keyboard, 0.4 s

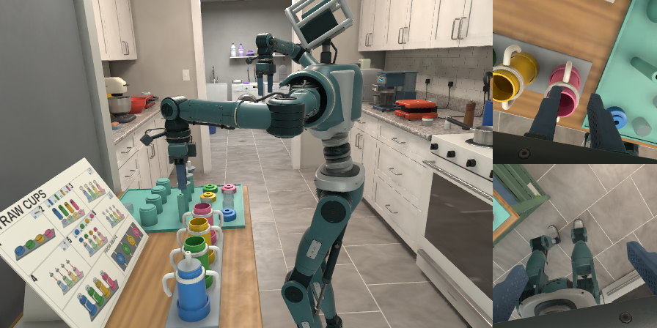R 79 150 1526, 0 100 0, 39 0 92, 110. L -190 331 894, 0 100 0, -10 0 100, 30. Base. Camera 522, -1 30 95, 100 3 0

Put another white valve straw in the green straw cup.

L> a18 f4 w89
